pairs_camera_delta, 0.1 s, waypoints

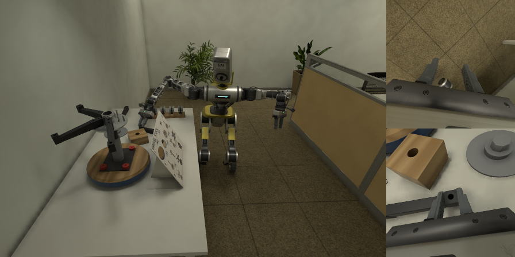R -399 -26 1609, -35 91 -24, -89 -24 39, 27. L 605 -10 1489, -2 97 24, -78 13 -61, 52. Base. Camera 839, 1 -86 -51

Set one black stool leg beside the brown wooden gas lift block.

R: position x=+0 y=+0 z=+0 rotation rx=-0.1 ry=-0.1 rz=+0.5 grip=+21 | L: position x=+0 y=+0 z=+0 | base forward=+0 left=+0 turn_left=+0.0
